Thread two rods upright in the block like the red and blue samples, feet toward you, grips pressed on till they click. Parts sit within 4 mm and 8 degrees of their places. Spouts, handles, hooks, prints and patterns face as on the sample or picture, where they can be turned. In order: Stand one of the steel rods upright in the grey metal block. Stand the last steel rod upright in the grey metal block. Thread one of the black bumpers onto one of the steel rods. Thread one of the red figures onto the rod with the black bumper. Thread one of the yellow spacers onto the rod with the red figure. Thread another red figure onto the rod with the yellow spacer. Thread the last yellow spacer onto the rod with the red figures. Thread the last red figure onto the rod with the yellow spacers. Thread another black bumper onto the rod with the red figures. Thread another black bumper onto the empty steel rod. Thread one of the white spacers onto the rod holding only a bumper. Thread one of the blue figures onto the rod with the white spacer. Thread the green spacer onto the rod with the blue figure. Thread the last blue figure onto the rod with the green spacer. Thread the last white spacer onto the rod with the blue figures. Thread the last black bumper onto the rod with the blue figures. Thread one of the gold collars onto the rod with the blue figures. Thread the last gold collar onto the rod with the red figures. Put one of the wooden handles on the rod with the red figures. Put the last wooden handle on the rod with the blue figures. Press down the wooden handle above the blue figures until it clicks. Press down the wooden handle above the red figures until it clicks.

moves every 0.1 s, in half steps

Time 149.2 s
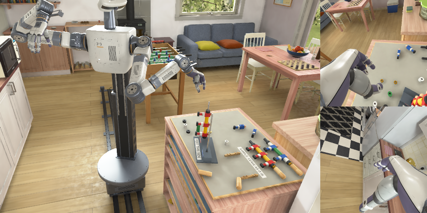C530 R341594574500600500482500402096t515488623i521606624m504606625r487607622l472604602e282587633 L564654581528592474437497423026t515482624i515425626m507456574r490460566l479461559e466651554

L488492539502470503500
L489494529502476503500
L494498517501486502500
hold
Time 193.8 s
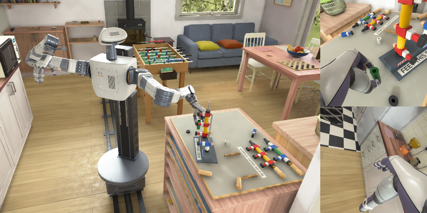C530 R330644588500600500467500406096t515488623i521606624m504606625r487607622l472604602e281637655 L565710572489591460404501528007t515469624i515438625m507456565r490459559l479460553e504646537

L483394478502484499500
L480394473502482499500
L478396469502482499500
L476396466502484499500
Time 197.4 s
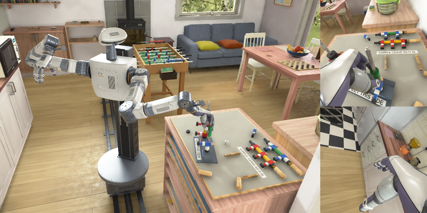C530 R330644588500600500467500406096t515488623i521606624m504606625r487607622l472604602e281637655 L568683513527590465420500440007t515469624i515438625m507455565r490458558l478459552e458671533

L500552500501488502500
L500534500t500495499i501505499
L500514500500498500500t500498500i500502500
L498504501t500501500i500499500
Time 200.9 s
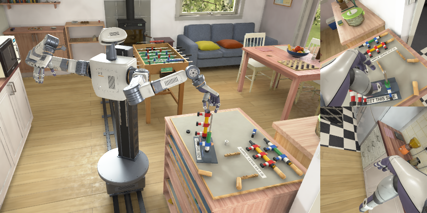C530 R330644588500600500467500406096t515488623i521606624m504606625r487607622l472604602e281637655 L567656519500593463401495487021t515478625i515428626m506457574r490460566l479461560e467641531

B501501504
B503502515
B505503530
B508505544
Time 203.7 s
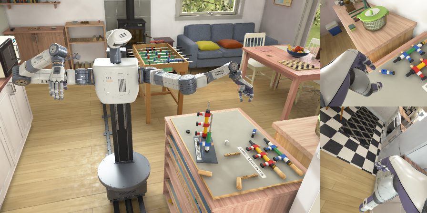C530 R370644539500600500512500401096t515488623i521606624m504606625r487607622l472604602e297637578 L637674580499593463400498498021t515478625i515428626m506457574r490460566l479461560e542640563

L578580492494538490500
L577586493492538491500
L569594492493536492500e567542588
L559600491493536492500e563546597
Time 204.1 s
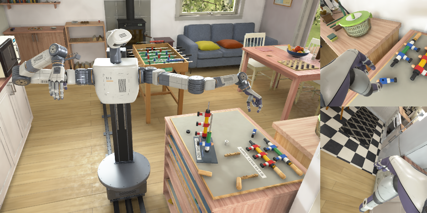C530 R371644539500600500512500401096t515488623i521606624m504606625r487607622l472604602e297637578 L653692578493591460404505527021t515478625i515428626m506457574r490460566l479461560e557648580

L542604489494536494500
L530600492495532496500
L517580493498522497500
L505554497498514497500
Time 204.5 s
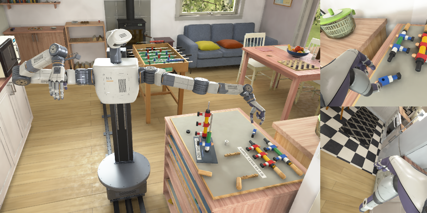C530 R371644539500600500512500401096t515488623i521606624m504606625r487607622l472604602e297637578 L660712576487590459413509548021t515478625i515428626m506457574r490460566l479461560e566660601

L501528497
L500508500
hold
hold
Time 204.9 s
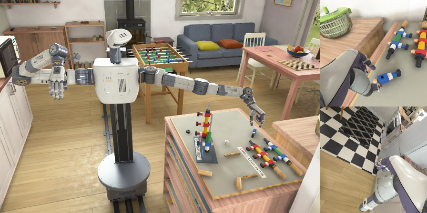C530 R370644539500600500511500401096t515488623i521606624m504606625r487607622l472604602e297637578 L660716575486590459414510550021t515478625i515428626m506457574r490460566l479461560e567662605

L498514492
L495526487
L493532483
L493530483
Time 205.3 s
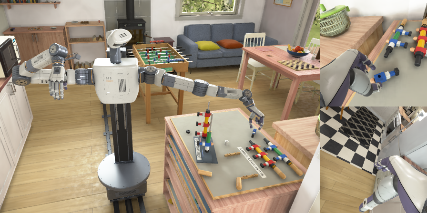C530 R371644539500600500512500401096t515488623i521606624m504606625r487607622l472604602e297637578 L659720573486590459414510550021t515478625i515428626m506457574r490460566l479461560e566665604

L495526487
L497522490
L497512495
L499504498
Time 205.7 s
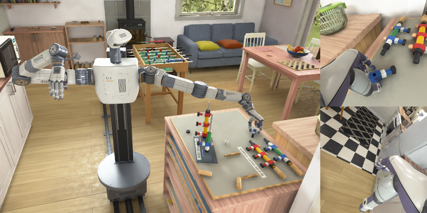C530 R371644539500600500512500401096t515488623i521606624m504606625r487607622l472604602e297637578 L658725571486590459414510550021t515478625i515428626m506457574r490460566l479461560e566667604

hold
Lt501493500i500507500
Lt500487500i500513500
Lt500487500i501513500
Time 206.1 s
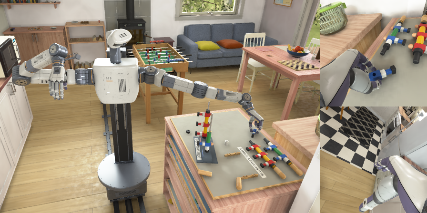C530 R371644539500600500512500401096t515488623i521606624m504606625r487607622l472604602e297637578 L658725571486590459414510550008t515470625i515437626m506457574r490460566l479461560e566667604

Lt500495498i500506498r500500499
Lt501487496i502514495m500500497r500500497l500500498
Lt503477491i504523490
Lt503472489i505526489m500500497r500500497l501500497
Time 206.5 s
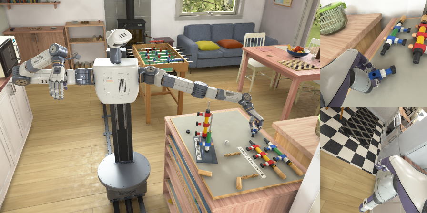C530 R371644539500600500512500401096t515488623i521606624m504606625r487607622l472604602e297637578 L658725571486590459414510550005t515468624i516440625m506456572r490460564l479461558e566667604

Lm500500497r500500497
Li505526488m500500497r500500497l501499498
Lm500500497r500500497l500500498
Lm500500497r500500497l500500498
L500496500
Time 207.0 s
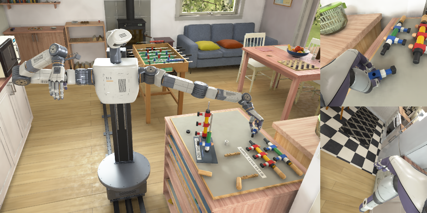C530 R371644539500600500512500401096t515488623i521606624m504606625r487607622l472604602e297637578 L658725571486590459414510550004t515467624i516440625m506456568r491460560l479461554e566667604

L499476498500506500500m500500497r500499497l500499498
L492454493500510500500
L472438479501516502500t504472488m500500497r499499498l500499498e490452450
L448426463501520502500
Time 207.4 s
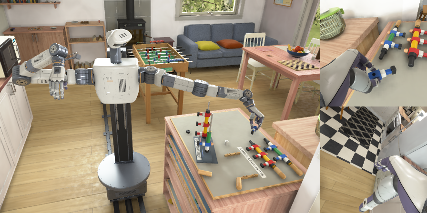C530 R371644539500600500512500401096t515488623i521606624m504606625r487607622l472604602e297637578 L657718570484590460417510554004t514467624i516440625m507456565r491459557l479460552e565662599

L436422454500518500500
L430420450500516500500t504473489m500499499r500498499l500499499
L428426451499516503500
L427428450499516503500
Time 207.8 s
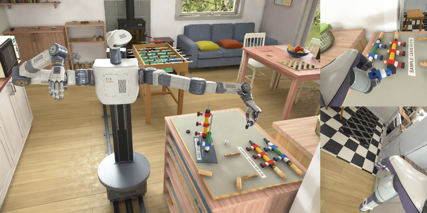C530 R370644539500600500511500401096t515488623i521606624m504606625r487607622l472604602e297637578 L641700559478590462425509565005t515467624i516440625m507455563r490457556l478458551e557649580

L426430448501516502500
L426434448501516502500
L426434448499514503500e447456448
L424434449499514503500e444454451
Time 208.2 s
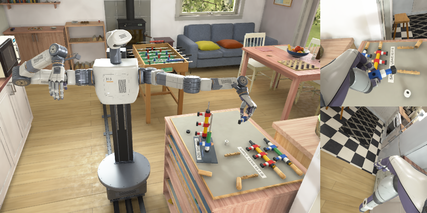C530 R371644539500600500512500401096t515488623i521606624m504606625r487607622l472604602e297637578 L625685548474590465432509573005t515467624i516440625m507455563r490457556l478458551e545640567

L424434449501516502500e443458457
L423434447501516502500
L425436446501516502500
L425438446501516502500
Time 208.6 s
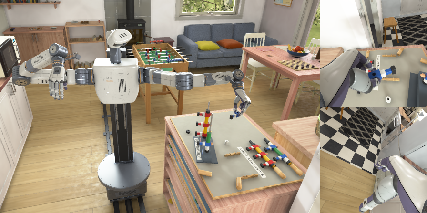C530 R370644539500600500512500401096t515488623i521606624m504606625r487607622l472604602e297637578 L609671537470590468441508580005t515467624i516440625m507455563r490457556l478458551e533632558

L423438447500516500500
L422440448498516501500e440466477
L419442448498518501500e441466481
L419446448500520500500e442472483
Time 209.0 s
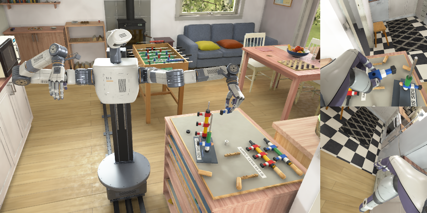C530 R371644539500600500512500401096t515488623i521606624m504606625r487607622l472604602e297637578 L592658526466590472451509587005t515467624i516440625m507455563r490457556l478458551e520625552

L419454448500522500500e443480485
L423464450499522498500e448484486
L439478462499520498500
L459488473500516500500
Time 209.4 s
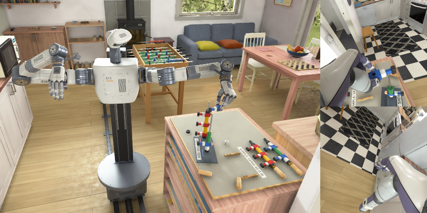C530 R370644539500600500512500401096t515488623i521606624m504606625r487607622l472604602e297637578 L576650516464590477465510593005t515467624i516440625m507455563r490457556l478458551e508622549

L480498486
L495500496500504500500t505473489
hold
hold
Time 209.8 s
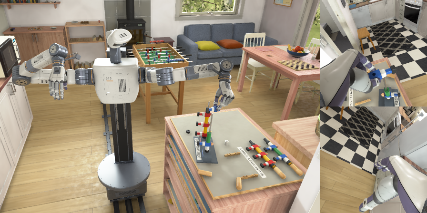C530 R371644539500600500512500401096t515488623i521606624m504606625r487607622l472604602e297637578 L573650514463590479469510595005t515467624i516440625m507455563r490457556l478458551e507622549

L489502497501498502500
L479506491501496502500
L475506489501496502500
L479506491
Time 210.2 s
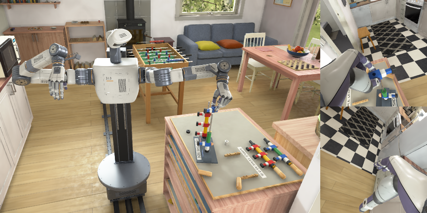C530 R370644539500600500511500401096t515488623i521606624m504606625r487607622l472604602e297637578 L570650513462590478467509594005t516467624i516440625m507455563r490457556l478458551e504623547

L488510495501502502500
L497518499501504502500
L503532501501510502500e509498504
L502546499500516500500e514488508
